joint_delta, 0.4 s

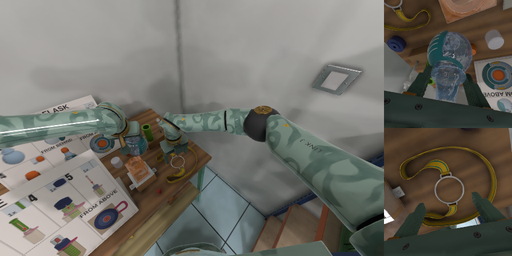R joints 84 1 -104 68 -121 86 17, 487 25 864, 0 1 -100, 46 -89 -1, 88. L joints 96 44 -104 110 81 -82 102, 536 205 969, 45 4 -89, -8 100 0, 59. Torso joints 353. Base. Camera 142 -9 1392, 70 -8 -71, -12 -99 0

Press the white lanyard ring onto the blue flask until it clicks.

R454479489434490461492500 L500500500500500500500492
